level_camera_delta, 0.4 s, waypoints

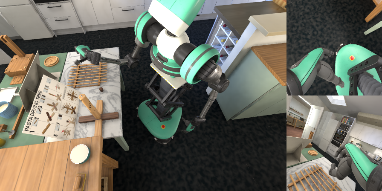R -469 625 727, -56 77 31, -45 -60 66, 12, tips 17 28 106, 17 67 108, 6 44 74, -10 40 66, -22 39 59. L 333 1199 423, -36 72 59, 3 -62 78, 96, tips 15 12 123, 21 -106 124, 4 -106 125, -13 -107 122, -28 -104 102. Base. Camera 1718, -3 85 53, 100 3 0

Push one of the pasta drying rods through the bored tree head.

R491647516465528503499t500500500i500500500m500500500r500500500l500500500 L500500500t500500500i500500500m500500500 B500500500
